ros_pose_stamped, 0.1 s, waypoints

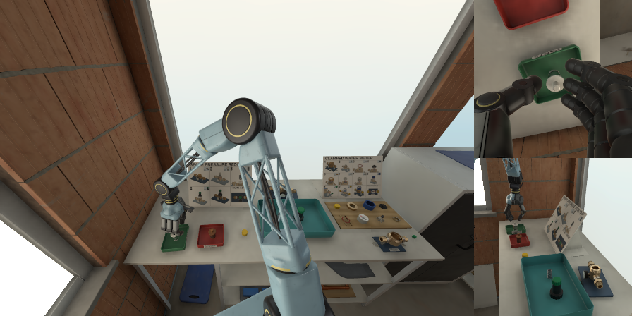R 592 275 118, -5 3 -100, -81 58 6, 31, tips 0 -28 176, 30 25 178, 0 26 178, -30 25 178. Camera 24 171 857, 78 -30 -55, -36 -93 0
pose: {position: {x: 0.5916, y: 0.2748, z: 0.1184}, orientation: {x: 0.455, y: -0.890, z: -0.025, w: 0.017}}
gripper: {position: 0.0306}
thumb: {thumb_x: 0.0000, thumb_y: -0.0283, thumb_z: 0.1755}
index: {index_x: 0.0303, index_y: 0.0254, index_z: 0.1779}
middle: {middle_x: 0.0000, middle_y: 0.0256, middle_z: 0.1781}
ring: {ring_x: -0.0303, ring_y: 0.0254, ring_z: 0.1783}

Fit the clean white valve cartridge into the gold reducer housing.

pose: {position: {x: 0.5986, y: 0.2961, z: 0.1198}, orientation: {x: 0.456, y: -0.890, z: -0.027, w: 0.013}}
gripper: {position: 0.0305}
thumb: {thumb_x: 0.0000, thumb_y: -0.0280, thumb_z: 0.1755}
index: {index_x: 0.0303, index_y: 0.0256, index_z: 0.1779}
middle: {middle_x: 0.0000, middle_y: 0.0255, middle_z: 0.1782}
ring: {ring_x: -0.0303, ring_y: 0.0247, ring_z: 0.1781}
